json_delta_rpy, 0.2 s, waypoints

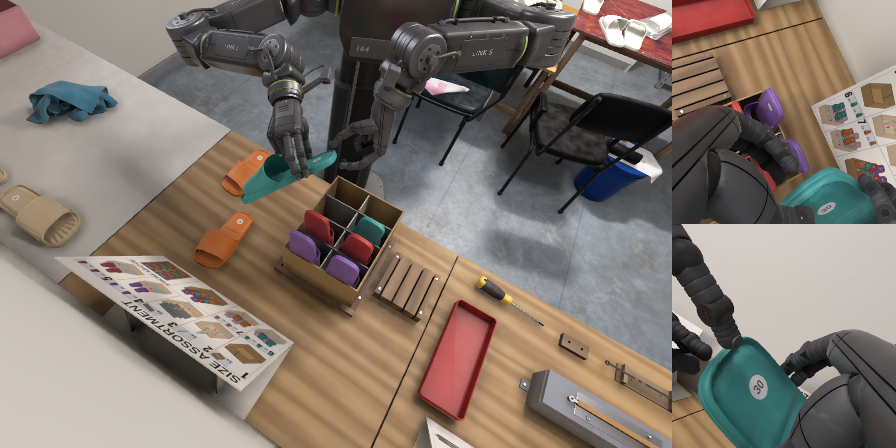R 583 -191 1190, 50 35 -79, 86 -15 48, 66, tips 13 2 104, 20 80 105, 6 81 105, -8 35 48, -18 34 43. L 577 -129 1222, 13 -84 -53, -48 -52 71, 26, tips 12 -20 105, 20 -59 105, 6 -59 105, -9 -34 55, -18 -33 50. Base. Camera 1003 -183 1690, -51 9 -86, -1 99 11

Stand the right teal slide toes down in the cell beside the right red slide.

{"right": {"position": {"x": 0.2, "y": -1.5, "z": -0.2}, "grip": 0.63, "thumb": {"thumb_x": 0.8, "thumb_y": 16.1, "thumb_z": 0.0}, "index": {"index_x": -2.0, "index_y": -9.0, "index_z": 1.0}, "middle": {"middle_x": -0.2, "middle_y": -8.6, "middle_z": -0.1}, "ring": {"ring_x": -0.1, "ring_y": 0.1, "ring_z": -0.3}, "little": {"little_x": 0.0, "little_y": 1.0, "little_z": -1.0}}, "left": {"position": {"x": 4.2, "y": -25.0, "z": -13.8}, "rotation": {"roll": 0.9, "pitch": -0.2, "yaw": 0.3}, "grip": 0.21, "thumb": {"thumb_x": 0.0, "thumb_y": -6.0, "thumb_z": -0.5}, "index": {"index_x": 0.0, "index_y": 5.0, "index_z": 0.0}, "middle": {"middle_x": 0.0, "middle_y": 5.0, "middle_z": 0.0}, "little": {"little_x": 0.2, "little_y": -0.1, "little_z": -0.1}}, "base": {"forward": 0.2, "left": -0.1, "turn_left": 0.0}}
